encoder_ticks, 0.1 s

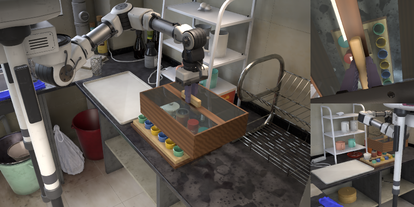R joints -23 107 87 108 -107 -87 6, 638 -253 237, 0 0 -100, -100 1 0, 16. Torso joints 637. Base. Camera 14 -985 784, 46 72 -51, 84 -54 -1
1783,3270,3040,3275,829,1056,2117,16,637,0,0,2048

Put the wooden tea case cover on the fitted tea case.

1686,3261,3030,3332,835,1060,2154,0,637,0,0,2048
